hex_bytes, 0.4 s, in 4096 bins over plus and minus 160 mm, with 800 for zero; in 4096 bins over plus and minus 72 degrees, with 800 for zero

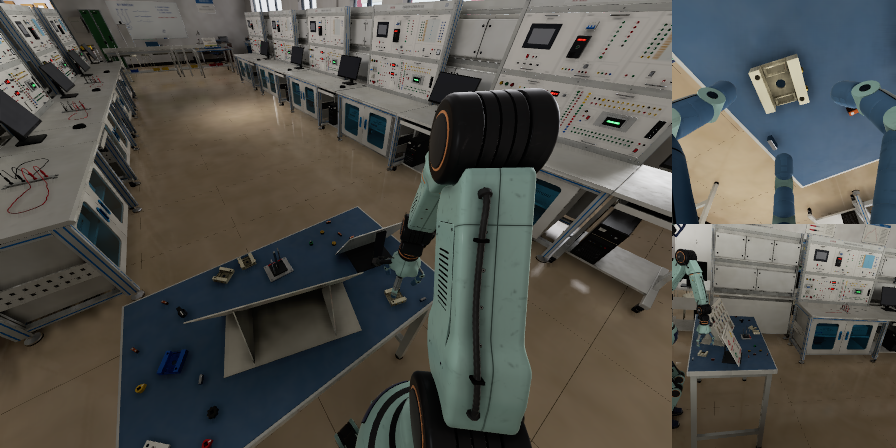R 213 658 426, 0 100 0, 48 0 88, 83, tips 0 -50 147, 43 25 147, -43 25 147. Base. Camera 747, 0 67 74, 100 0 0

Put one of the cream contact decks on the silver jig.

7EA7E192380180080E68C800800800800800800800800800805803800
